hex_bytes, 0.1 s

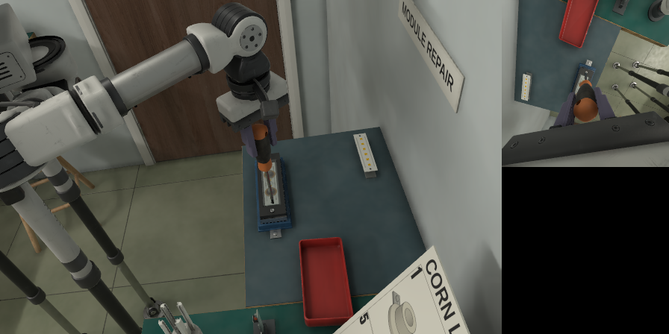R -64 522 585, 0 100 0, -83 0 -56, 33. Camera 759, -11 70 71, 99 16 0

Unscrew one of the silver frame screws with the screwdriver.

80780F82C7FD7EF9ACC93
